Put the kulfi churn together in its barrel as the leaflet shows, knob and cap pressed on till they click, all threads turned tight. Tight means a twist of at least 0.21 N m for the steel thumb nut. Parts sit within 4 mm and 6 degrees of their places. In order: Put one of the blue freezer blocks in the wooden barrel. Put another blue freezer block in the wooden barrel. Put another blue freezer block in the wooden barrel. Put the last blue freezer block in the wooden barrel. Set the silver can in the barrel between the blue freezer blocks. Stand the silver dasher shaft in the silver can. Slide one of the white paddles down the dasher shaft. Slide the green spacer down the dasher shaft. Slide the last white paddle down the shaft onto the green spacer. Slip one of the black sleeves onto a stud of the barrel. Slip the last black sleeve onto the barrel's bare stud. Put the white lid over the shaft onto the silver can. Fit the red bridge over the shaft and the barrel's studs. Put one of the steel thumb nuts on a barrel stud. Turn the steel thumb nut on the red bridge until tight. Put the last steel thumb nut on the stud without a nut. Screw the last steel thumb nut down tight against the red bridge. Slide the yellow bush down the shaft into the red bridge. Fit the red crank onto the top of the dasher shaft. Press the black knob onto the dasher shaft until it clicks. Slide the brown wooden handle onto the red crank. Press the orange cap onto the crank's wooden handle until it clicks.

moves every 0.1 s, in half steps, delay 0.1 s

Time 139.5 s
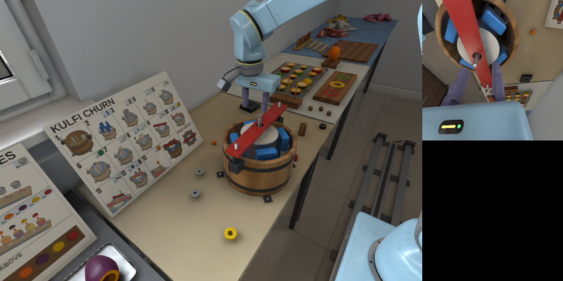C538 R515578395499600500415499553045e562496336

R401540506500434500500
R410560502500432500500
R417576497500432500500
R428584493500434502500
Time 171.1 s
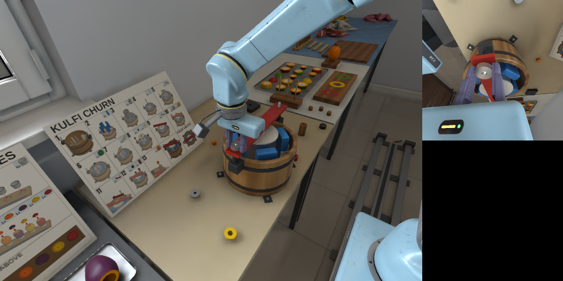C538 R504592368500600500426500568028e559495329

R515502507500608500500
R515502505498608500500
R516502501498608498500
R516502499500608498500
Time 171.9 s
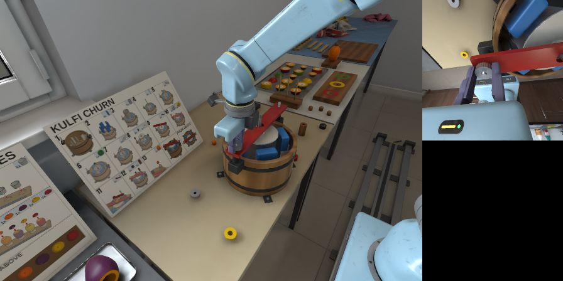C538 R509592369499600500564500577030e557494322

R504500503
hold
hold
hold
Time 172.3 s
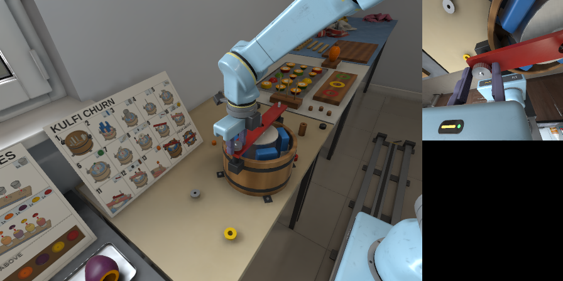C538 R510592370500600500569500572036e557494322

hold
R497500504500476500500
R495500505500450502500
R491500506498424502500
R485500505500402500500
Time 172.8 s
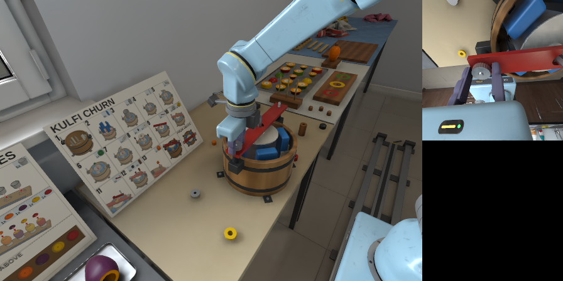C538 R509592370500600500549500587036e558494323

R483500503500394500500
R484500499500392500500
R484500497500390500500
R485502493500392500500
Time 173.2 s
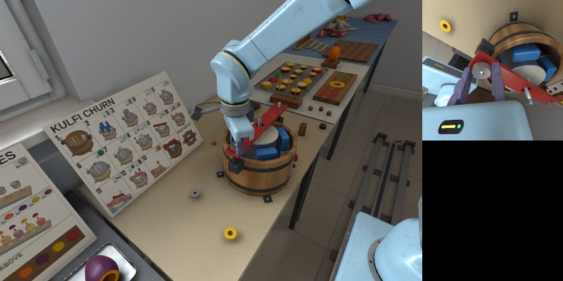C538 R506592371500600500471500596036e558495327

R485500491500392500500
R488500488500392500500
R492500486500392500500e513500517
R495500485500392500500
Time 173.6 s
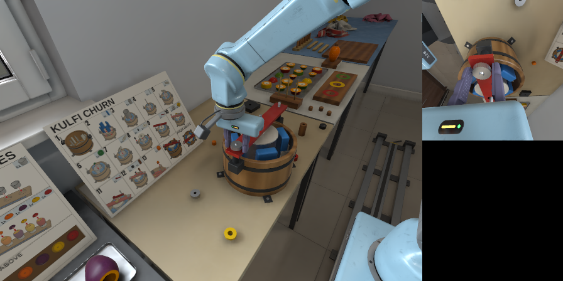C538 R503592368500600500410500544036e559495330

R499500484500390500500
R501500482500390500500
R505498485500390500500
R508500487500392500500
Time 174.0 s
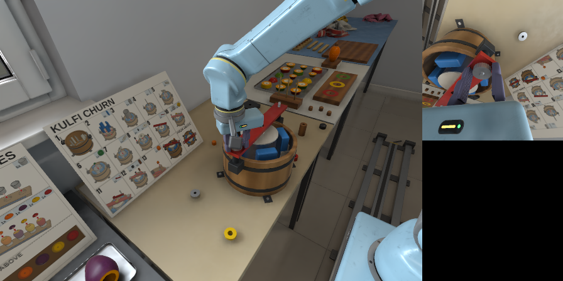C538 R503592365500600500407500464036e562495333

R510500488498392500500
R514500488500392500500
R516500493500394500500
R515500495500394500500e524500515
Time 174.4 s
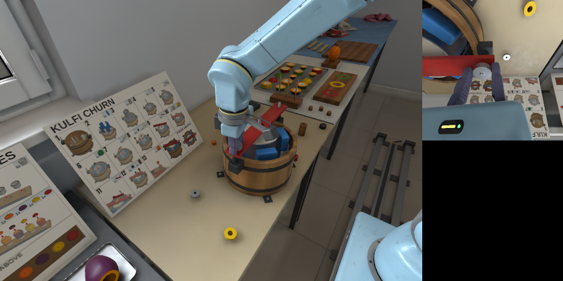C538 R505592362500600500463500407036e566494334

R514500499500398500500
R516500503500398500500
R515500505500396500500
R515500509498396500500
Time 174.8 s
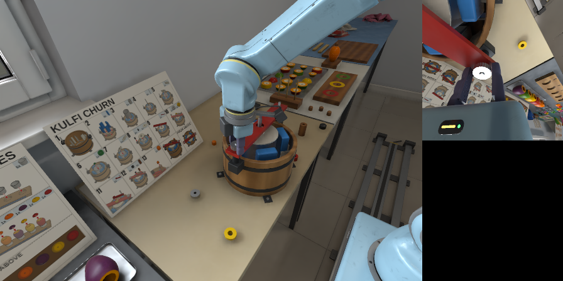C538 R509592362500600500540500408036e570494337

R512500510498398500500
R510500514500398502500
R506500513500408502500
R504500511500430500483
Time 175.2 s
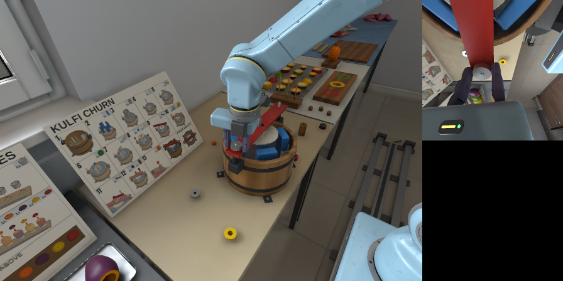C538 R511592365500600500593500462036e574495341

R499500506500456500500
R495500503500482500500
R496500499
hold
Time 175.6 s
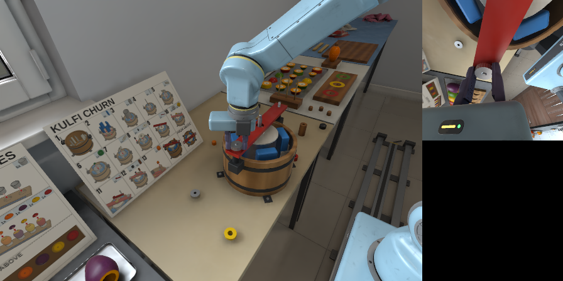C538 R510592366500600500599500489029e575496345

hold
R501500496500524500500
R500500492500552500500e495496493
R498500489500578500500e490496486
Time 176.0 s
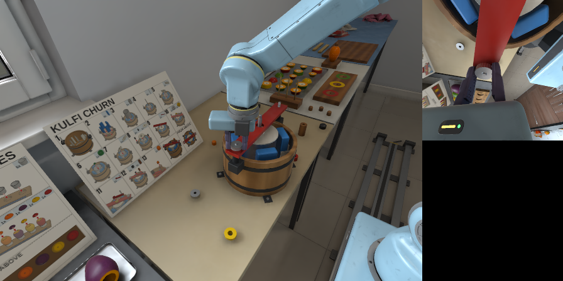C538 R510592366500600500597500477028e575496344

R494500489500596500500e484494477
R492500488500604500500
R490500490500604500500
R487500493500604500500
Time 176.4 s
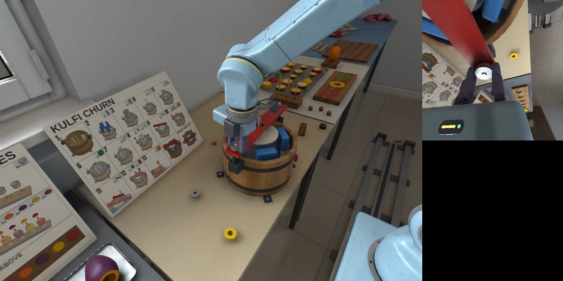C538 R509592364500600500558500419028e572494340

R487500495500604500500
R484500499500606500500
R485500503500606500500
R485500505500606500500
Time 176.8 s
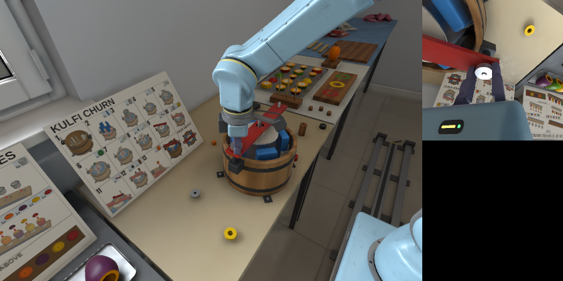C538 R507592363500600500483500401028e568494336

R486502508500606500500
R488502512500606500500
R489502514500606500500
R493502517500610500500
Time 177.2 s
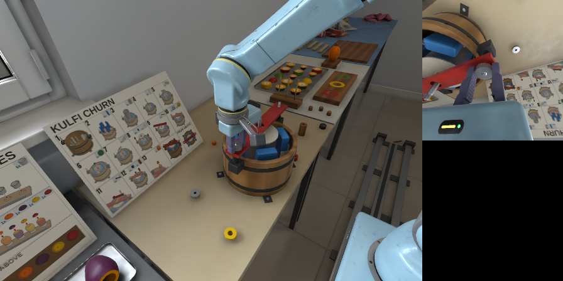C538 R504592364500600500418500443028e564494333

R495502517500610500500
R499502518500612500500
R503502519500614500500
R507502516500614500500e493502495
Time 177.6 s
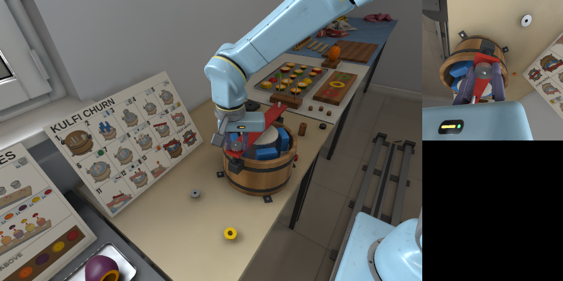C538 R503592367500600500402500521029e560495331

R510502512500614500500e495500495
R510502510500612500500
R513500507500614500500
R513500505498612500500
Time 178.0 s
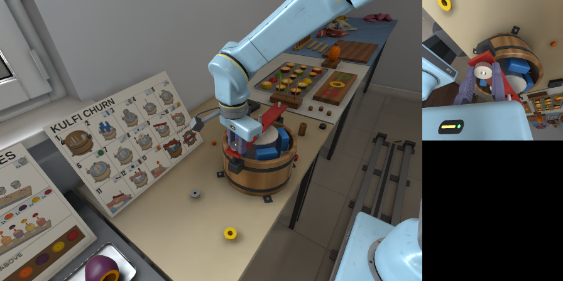C538 R505592370500600500450500587029e559495329

R514502503498614500500
R512500500500602498500
R510502500500578498500
R506500499500550500500
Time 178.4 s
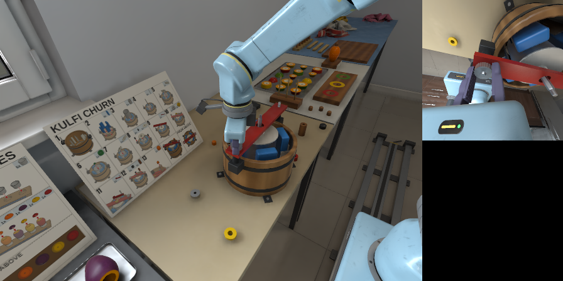C538 R508592370500600500524500597029e558494325

hold
R502500500498506500500
hold
hold
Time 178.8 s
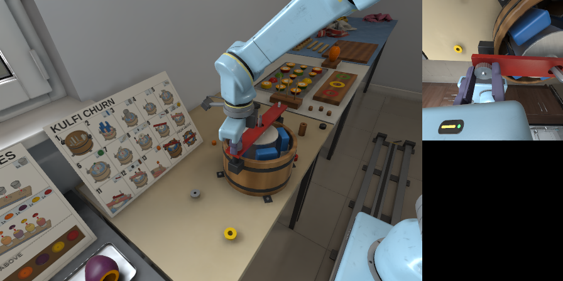C538 R508592370500600500540500592029e557494324

R502500500500514500500
R504500499500526500500
R504502499498520500500
hold
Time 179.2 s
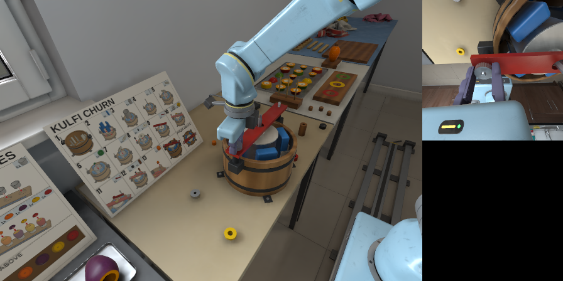C538 R509592369500600500550500587029e557494323

hold
R502500500500514500500
R504500499500524500500
R502502500500518500500
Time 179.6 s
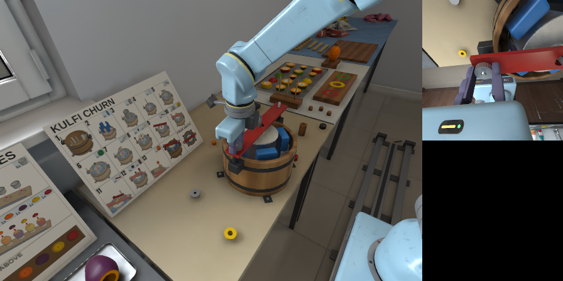C538 R509592369500600500557500582028e557494323

hold
hold
R502500500500514500500
R504500499500526500500
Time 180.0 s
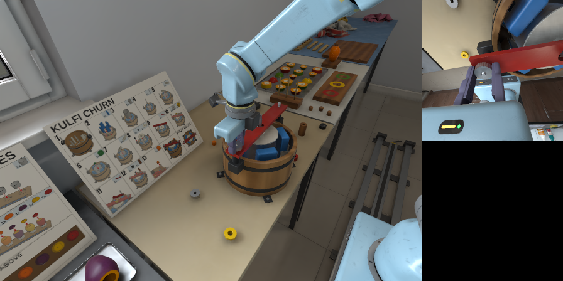C538 R509592369500600500562500578028e557494322

R502500500500518500500
R502502500498508500500
hold
hold
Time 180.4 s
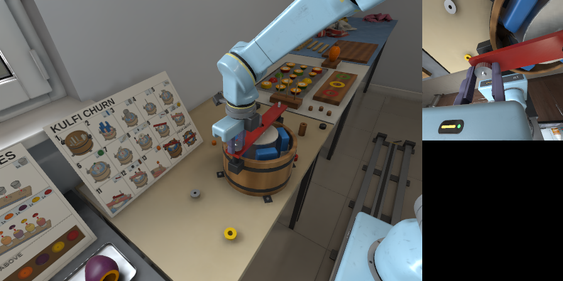C538 R509592369500600500570500571028e557494322

R502500500498500500510
R502500502498500500508
R500502502500500500500
hold
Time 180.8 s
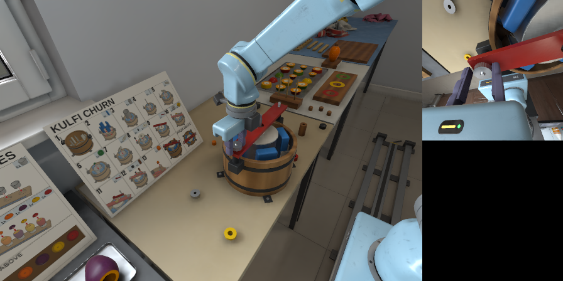C538 R510592369500600500571500571036e557494322

hold
hold
R502484502
R501468504
R495460503500498500500
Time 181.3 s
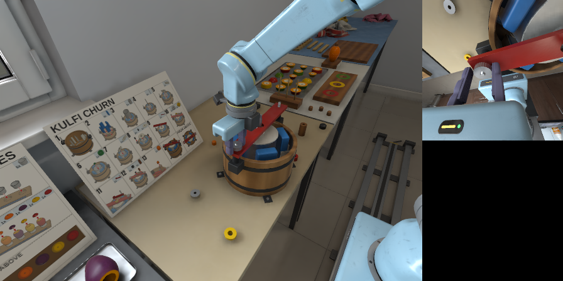C538 R510591369500600500571500571036e558493322

R481466503500494500509
R452484505500472500500
R426508506500448500500
R415538507500434500500
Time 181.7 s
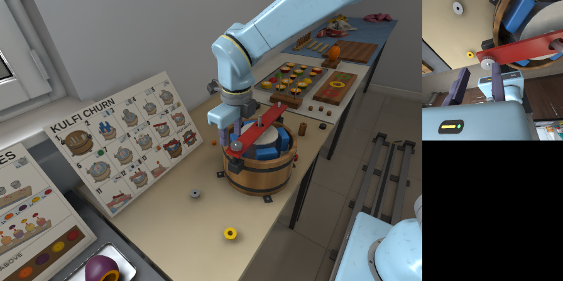C538 R505584370500600500564500577045e557493321

R422562502500428500500e439540544
R435580498500424500500
R448592496500424502500
R454594494500426502500
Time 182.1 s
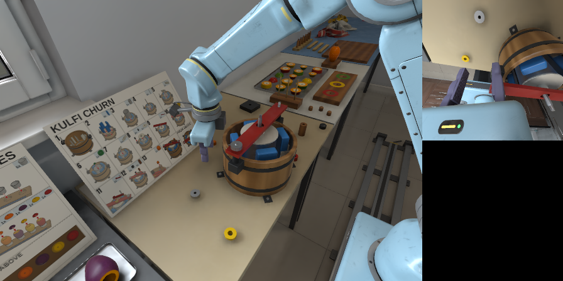C538 R488596371501600500515500599045e544502330

R456596496500426502500
R455590500500430500500
R459578502500438500500
R467560502500454502500
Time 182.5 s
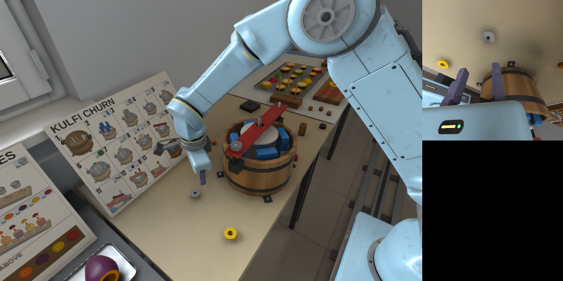C538 R478617370500600500461500592045e533513339

R479538502500474502500
R490516500
R498506500500498500500
hold
